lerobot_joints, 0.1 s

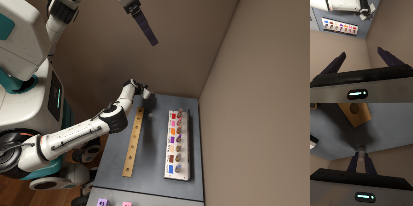R joints 94 -9 -117 68 -115 42 -113, 595 169 39, 55 33 -77, -52 86 0, 24. L joints 139 -3 -85 35 98 -108 40, 533 39 550, 50 0 -87, 0 100 0, 128. Torso joints 317. Base. Camera 383 -514 858, 21 58 -79, 96 -28 5
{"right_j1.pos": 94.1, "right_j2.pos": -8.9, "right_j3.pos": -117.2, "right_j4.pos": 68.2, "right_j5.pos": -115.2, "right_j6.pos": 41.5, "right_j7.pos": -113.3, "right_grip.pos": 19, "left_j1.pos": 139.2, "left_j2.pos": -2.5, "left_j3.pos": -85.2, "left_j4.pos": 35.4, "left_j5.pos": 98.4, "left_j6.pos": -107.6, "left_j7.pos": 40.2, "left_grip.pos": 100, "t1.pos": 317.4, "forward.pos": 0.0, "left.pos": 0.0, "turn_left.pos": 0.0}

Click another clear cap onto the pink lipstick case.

{"right_j1.pos": 94.9, "right_j2.pos": -8.3, "right_j3.pos": -116.9, "right_j4.pos": 69.1, "right_j5.pos": -115.0, "right_j6.pos": 42.4, "right_j7.pos": -112.5, "right_grip.pos": 0, "left_j1.pos": 139.2, "left_j2.pos": -2.5, "left_j3.pos": -85.2, "left_j4.pos": 35.4, "left_j5.pos": 98.4, "left_j6.pos": -107.6, "left_j7.pos": 40.2, "left_grip.pos": 100, "t1.pos": 317.4, "forward.pos": 0.0, "left.pos": 0.0, "turn_left.pos": 0.0}
